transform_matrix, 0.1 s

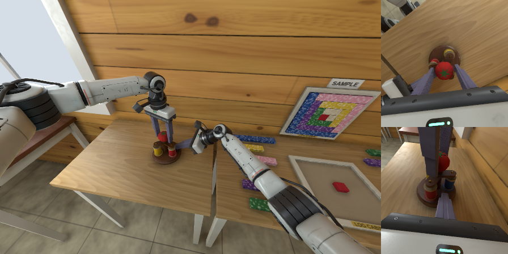R 583 167 41, 12 79 -61, 99 -14 1, 0. L 561 222 122, 0 0 -100, 36 93 0, 66. Base. Camera 153 16 549, 75 15 -64, 19 -98 0
right matrix: 0.078 0.990 0.115 0.583 0.600 -0.139 0.788 0.167 0.796 0.008 -0.605 0.041; gripper: 0.000
left matrix: -0.933 0.359 -0.003 0.561 0.359 0.933 -0.001 0.222 0.003 -0.002 -1.000 0.122; gripper: 0.066
base: 0.000 0.000 0.000

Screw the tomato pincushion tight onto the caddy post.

right matrix: 0.083 0.990 0.111 0.582 0.610 -0.138 0.780 0.165 0.788 0.003 -0.616 0.035
left matrix: -0.997 0.080 -0.003 0.561 0.080 0.997 -0.002 0.222 0.003 -0.002 -1.000 0.122
